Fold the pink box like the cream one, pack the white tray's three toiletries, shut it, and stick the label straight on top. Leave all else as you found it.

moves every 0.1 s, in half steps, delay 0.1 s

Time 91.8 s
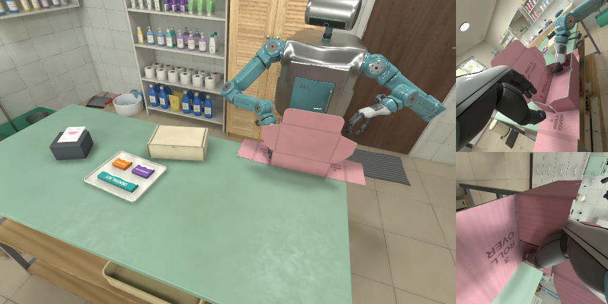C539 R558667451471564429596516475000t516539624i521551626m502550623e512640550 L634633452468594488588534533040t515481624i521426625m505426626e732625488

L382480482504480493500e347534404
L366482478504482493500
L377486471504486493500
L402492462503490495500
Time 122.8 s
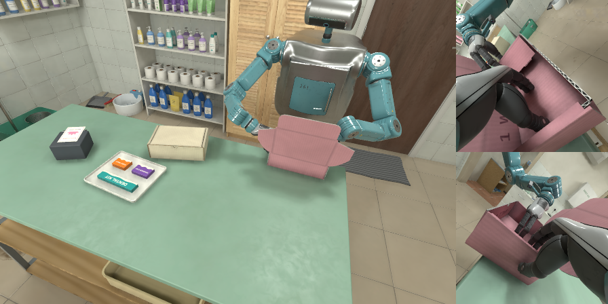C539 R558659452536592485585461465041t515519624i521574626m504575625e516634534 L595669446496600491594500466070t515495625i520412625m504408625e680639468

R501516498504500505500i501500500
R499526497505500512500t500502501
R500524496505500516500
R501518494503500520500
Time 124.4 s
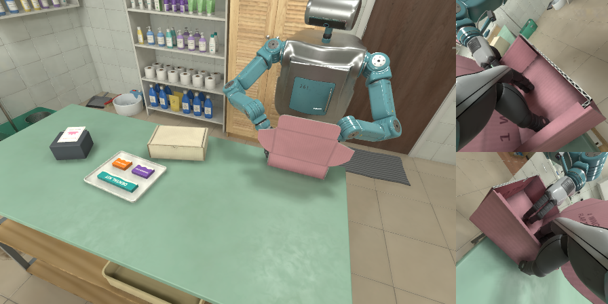C539 R557665449498598478593494464028t516526623i521569624m504569624e515630532 L595669446496600491594500466070t515495625i520412625m504408625e680639468

R490500501498498492500t503534485i499478492m500489496
R493498501497498489500i500477492m501488497
R496498500494498485500t503531486i500477491m501487496
R497496501493498480500t503530486i499479492m501488497
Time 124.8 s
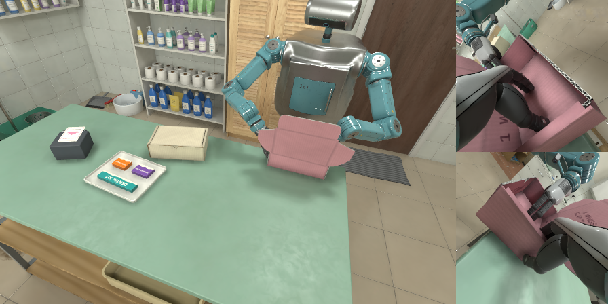C539 R554666449505597476593487465006t516538621i522558622m504560622e514631534 L595669446496600491594501467070t515496625i520412625m504408625e680639468

R500494500490500476500t503529486m500491497
R500496500490500472500i498482493m500490497
R499496502490500472500t504531484i499481491m500488495
R500494500493500480500i499480490e499510513
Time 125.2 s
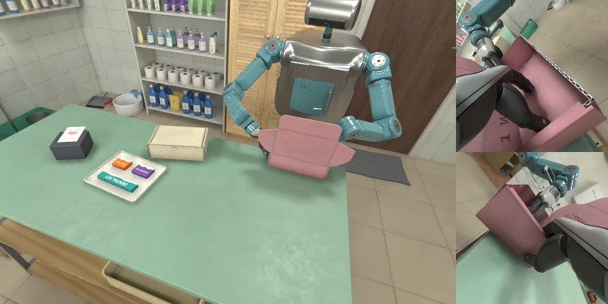C539 R554666449519594471590471467004t515539622i521557623m504559624e514635538 L595669446496600491594501467070t515496625i520412625m504408625e680640468

hold
hold
hold
R504496500498502515500t505529486i498483492
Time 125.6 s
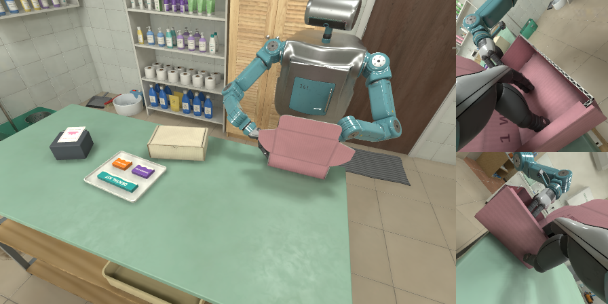C539 R554666449526591468587464467004t515539622i521557623m504559624e514636540 L595669446496600491594501467070t515496625i520412625m504408625e680640468

R507498499495504534500t504525489i499485493m501489494
R508500502490504538500t504521491i500486494m501490495
R505504503484506532500t504520492i501487495
R504506505470506529500t502519493i499489496m500492496
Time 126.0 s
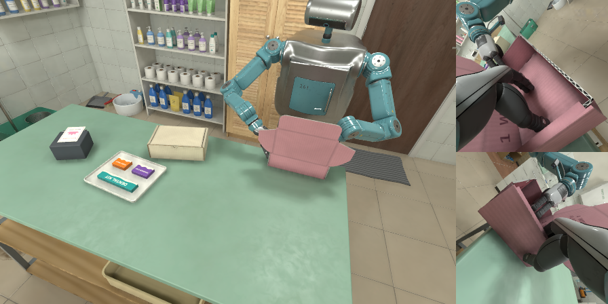C539 R554666449504593463592483466004t516538622i521557623m505558624e512634540 L595669446496600491594501467071t515496625i520412625m504408625e680640468

R503508506459506528500t502518493i499490496
R503510506460506523500t502517493i499491496
R503510504464504519500
R502510501480502512500t502516494
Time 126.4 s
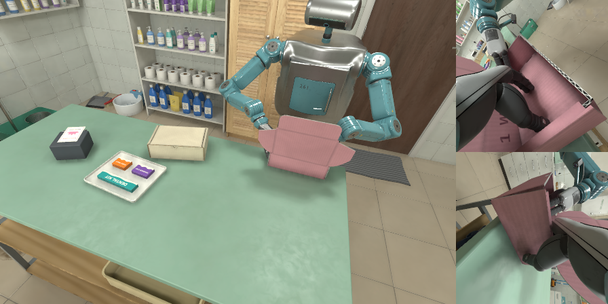C539 R554666450486578440593490465004t515538623i520557623m505558624e510637548 L595669446496600491594501467071t515496625i520412625m504408625e680640468

R500512500
R498516499
R498524499500500500500t502516494i500492497
R498530499
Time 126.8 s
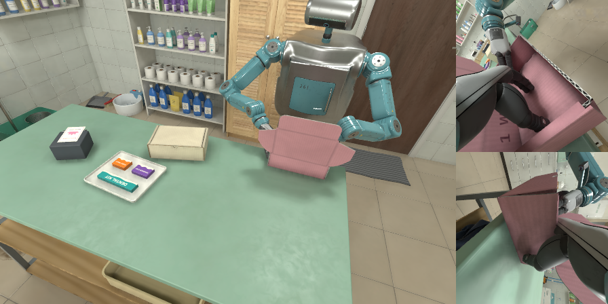C539 R555666450483574435593491465004t515538623i520556623m505558624e510639551 L595669446496600491594501467071t515496625i520412625m504408625e680640468

R498536499
R498538499t503518493m499495498
hold
hold
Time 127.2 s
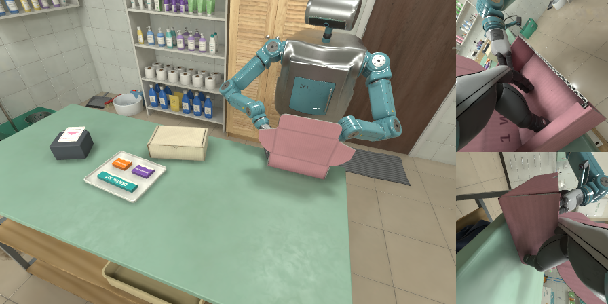C539 R555667450483574435593490465004t513538623i520556623m504558624e511639552 L595669446496600491594501467071t514496625i520412625m504408625e680640468

hold
hold
Rt502509497i500496499m500498499
Rt501500500i500499500m500499500
